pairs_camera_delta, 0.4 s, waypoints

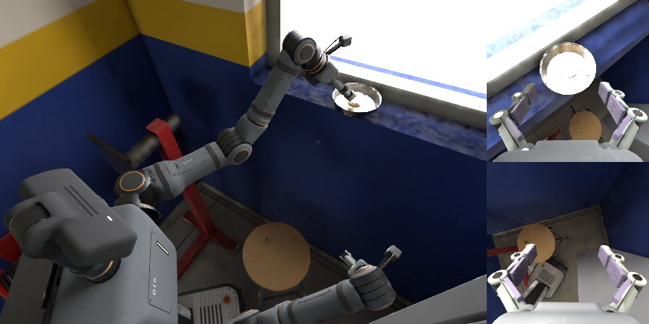R 334 307 727, 35 26 90, 65 63 -43, 106. L 297 -229 796, 71 23 67, 32 73 -60, 106. Camera 1895, -10 -60 -79

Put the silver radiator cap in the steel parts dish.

R: position x=+0 y=+0 z=+0 rotation rx=+0.0 ry=+0.1 rz=+0.0 | L: position x=-43 y=+7 z=-14 rotation rx=-0.1 ry=-0.5 rz=-0.1 grip=-1
